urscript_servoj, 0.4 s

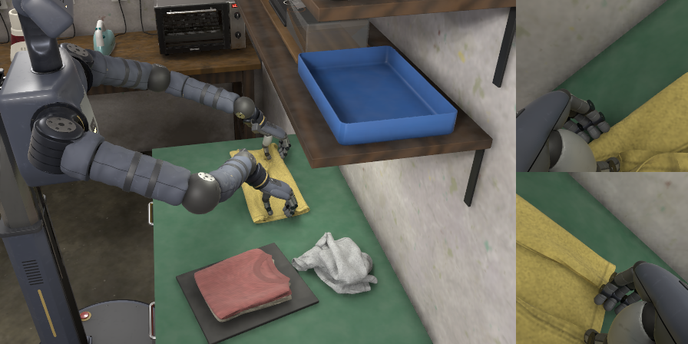R joints 68 18 -98 77 33 -59 80, 616 -41 824, 0 -1 -100, 100 0 0, 31, tips 15 23 124, 21 70 126, 4 70 125, -13 70 121, -27 72 109. L joints 58 36 -74 66 44 -45 42, 683 259 828, 0 0 -100, -100 0 0, 32, tips 15 -23 124, 21 -70 126, 4 -70 126, -12 -70 121, -28 -73 109. Torso joints 748. Base. Camera 297 -1311 1856, 16 81 -56, 98 -21 -2
servoj([1.1820, 0.3146, -1.7125, 1.3454, 0.5740, -1.0376, 1.3973]) # right
rq_move(172) # right
set_thumb([0.015, 0.023, 0.124]) # right
set_index([0.021, 0.070, 0.126]) # right
set_middle([0.004, 0.070, 0.125]) # right
set_ring([-0.013, 0.070, 0.121]) # right
set_little([-0.027, 0.072, 0.109]) # right
servoj([1.0055, 0.6316, -1.2912, 1.1581, 0.7595, -0.7913, 0.7267]) # left
rq_move(170) # left
set_thumb([0.015, -0.023, 0.124]) # left
set_index([0.021, -0.070, 0.126]) # left
set_middle([0.004, -0.070, 0.126]) # left
set_ring([-0.012, -0.070, 0.121]) # left
set_little([-0.028, -0.073, 0.109]) # left
set_torso([0.748])
set_base([0.000, 0.000, 0.0000])

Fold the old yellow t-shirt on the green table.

servoj([1.1867, 0.2999, -1.7040, 1.3004, 0.5928, -1.0169, 1.3669]) # right
set_index([0.021, 0.070, 0.125]) # right
set_ring([-0.013, 0.071, 0.121]) # right
set_little([-0.027, 0.072, 0.110]) # right
servoj([1.0221, 0.5988, -1.2869, 1.0917, 0.7885, -0.7778, 0.6815]) # left
rq_move(169) # left
set_middle([0.004, -0.070, 0.125]) # left
set_little([-0.027, -0.072, 0.109]) # left
